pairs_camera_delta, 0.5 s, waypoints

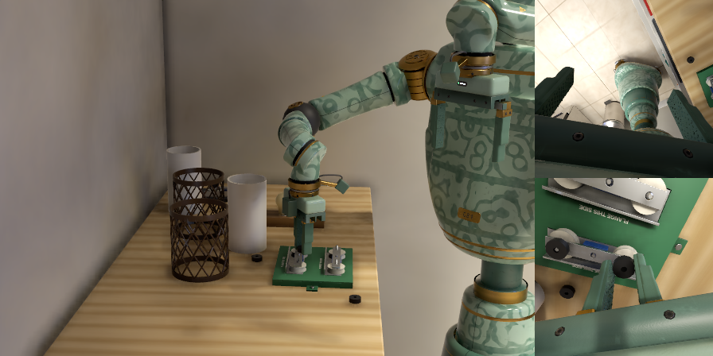R 78 148 1739, -1 96 28, 41 26 -87, 24. L 325 -50 1304, 0 96 28, -64 -21 74, 110. Base. Camera 1593, 0 -96 -28

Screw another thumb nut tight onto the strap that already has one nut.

R: position x=-9 y=+9 z=-1 rotation rx=-0.2 ry=+0.1 rz=+0.0 grip=-10 | L: position x=+0 y=+0 z=+0 | base forward=+0 left=+0 turn_left=+0.0
